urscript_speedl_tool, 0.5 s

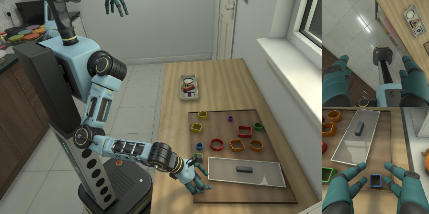R 82 719 471, 65 76 2, 2 0 -100, 38, tips 19 -27 131, 19 27 131, -19 27 131, -19 -27 131. L -282 298 1313, 0 100 0, 73 0 -68, 112, tips 19 66 131, 19 -66 131, -19 -66 131, -19 66 131. Base. Camera 775, -6 60 79, 99 10 0

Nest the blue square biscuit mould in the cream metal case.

speedl(in_tool([-0.009, 0.000, 0.010, 0.00, 0.00, 0.00]), a=5) # right
rq_move(186) # right
set_thumb([0.000, 0.000, 0.000]) # right
set_index([0.000, -0.001, 0.000]) # right
set_middle([0.000, 0.001, -0.001]) # right
set_ring([0.000, -0.001, 0.000]) # right
speedl(in_tool([0.000, -0.001, 0.000, 0.00, 0.00, 0.00]), a=5) # left
rq_move(0) # left
set_thumb([0.000, 0.000, 0.000]) # left
set_index([0.000, 0.000, 0.000]) # left
set_middle([0.000, 0.000, 0.000]) # left
set_ring([0.000, 0.000, 0.000]) # left
set_base([0.000, 0.000, 0.000])
